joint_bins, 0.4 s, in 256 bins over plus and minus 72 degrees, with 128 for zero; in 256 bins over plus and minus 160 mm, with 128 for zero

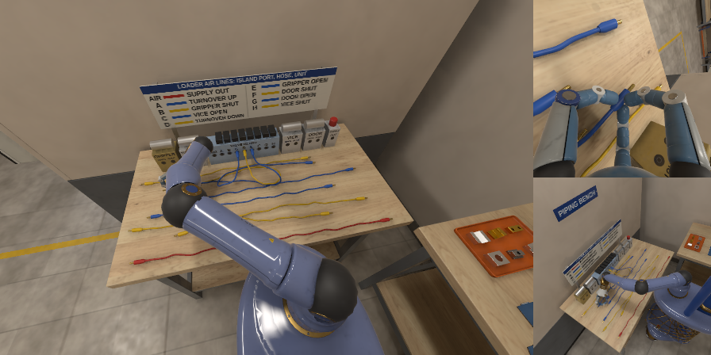R joints -57 73 -60 75 -73 -83 125, 552 420 39, -7 69 -72, 84 44 33, 11, tips 0 -14 132, 10 6 131, -11 8 132. Torso joints 543. Base. Head -12 52. Camera 14 136 711, 60 -13 -79, -21 -98 0

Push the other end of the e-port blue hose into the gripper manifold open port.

119 120 129 150 136 124 118 0 128 130 126 126 127 127 130 126 126 128 128 128 128 128 128
